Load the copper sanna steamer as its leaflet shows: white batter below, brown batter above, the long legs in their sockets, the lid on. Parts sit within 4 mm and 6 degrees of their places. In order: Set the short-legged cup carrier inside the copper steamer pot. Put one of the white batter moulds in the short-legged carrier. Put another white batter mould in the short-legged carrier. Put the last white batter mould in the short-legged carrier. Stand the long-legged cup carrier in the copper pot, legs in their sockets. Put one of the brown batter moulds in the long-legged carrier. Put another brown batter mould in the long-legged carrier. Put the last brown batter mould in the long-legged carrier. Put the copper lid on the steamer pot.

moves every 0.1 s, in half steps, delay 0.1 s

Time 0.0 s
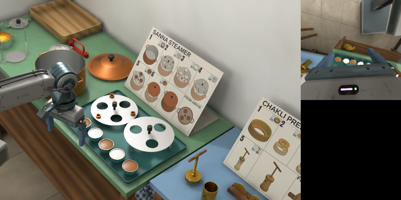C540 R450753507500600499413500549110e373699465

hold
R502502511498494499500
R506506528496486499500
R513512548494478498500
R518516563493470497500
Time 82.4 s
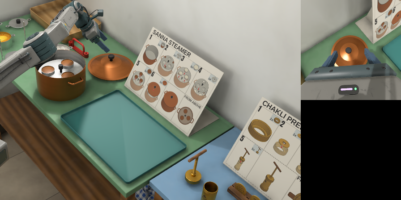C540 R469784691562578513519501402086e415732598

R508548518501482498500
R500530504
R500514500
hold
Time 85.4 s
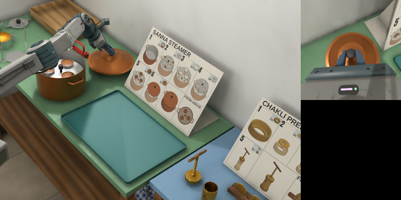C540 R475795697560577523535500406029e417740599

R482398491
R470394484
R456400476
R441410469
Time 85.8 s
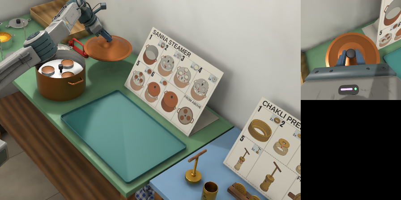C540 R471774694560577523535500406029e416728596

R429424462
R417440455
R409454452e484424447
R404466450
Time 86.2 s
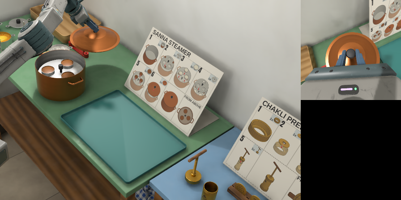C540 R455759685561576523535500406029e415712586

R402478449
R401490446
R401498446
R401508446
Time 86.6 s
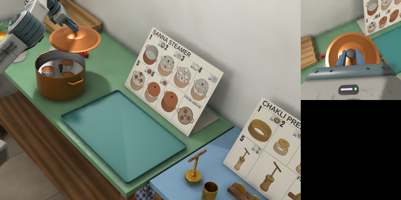C540 R434756674561576523535500406029e410698576

R400516448
R406526450
R414532456
R441540470
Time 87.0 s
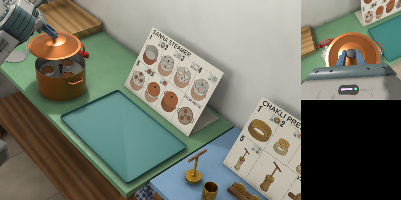C540 R414760663561576523535500406029e405690570

R470542484
R491532494
R496514499
R498502499
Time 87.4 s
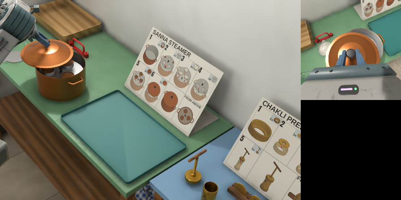C540 R408767661560576523535500406029e404690571

hold
hold
hold
R518498492
R536500484
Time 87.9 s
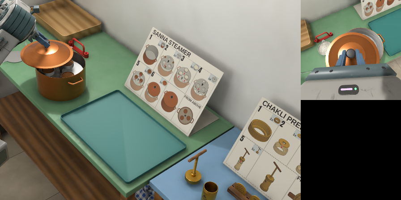C540 R408767660560576523535500406029e404690572

R547500478
R547500478
R545500479
R541504482
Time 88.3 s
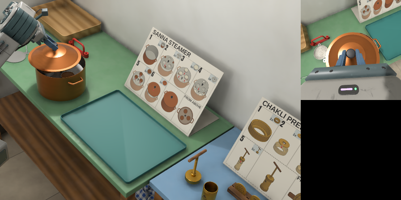C540 R417768657560576523535500406029e407690566

R526510489
R511518494
R503520499
R500520500
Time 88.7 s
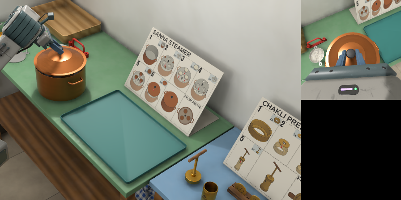C540 R423771654560576523535500406029e410691563

R500514500
R498508499
R498502499
hold
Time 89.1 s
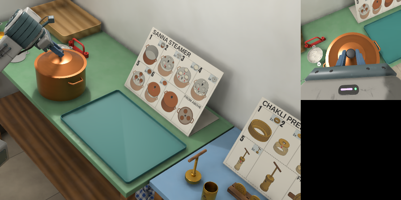C540 R423774654560576523535500406029e411692564

hold
R500498500
hold
hold
hold
R500500500500500500531
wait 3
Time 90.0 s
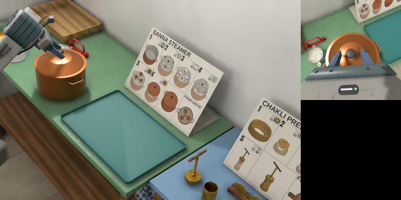C540 R423774654560576523535500406060e411693564

R496492499
R487476495
R475454486
R462436477
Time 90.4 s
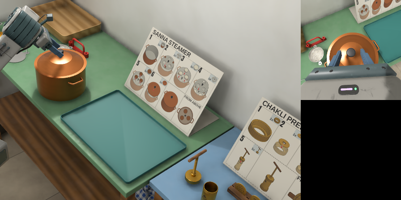C540 R421771653560576523535500406060e410691563

R453428467
R446432462
R450440463
R460454469
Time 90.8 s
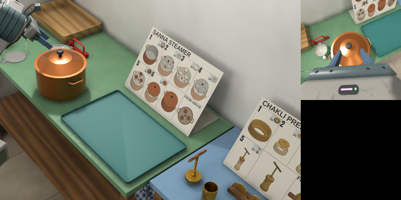C540 R411756646561576523535500406060e401682555

R474470479499500502500
R488486491
hold
hold
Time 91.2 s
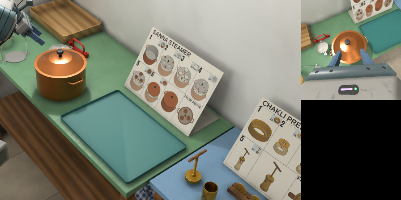C540 R406751643560577523535500407060e396677550

hold
hold
hold
hold
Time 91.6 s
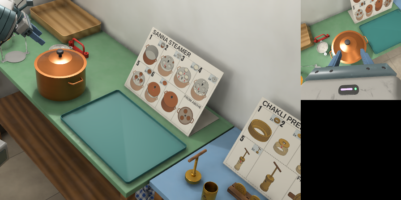C540 R407751643560577523535500406060e396677550

hold
hold
hold
hold
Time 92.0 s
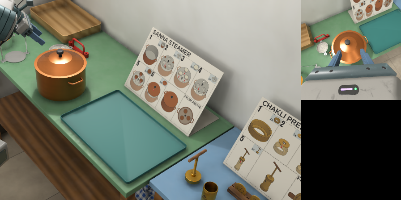C540 R407751643560577523535500406060e396678550

done
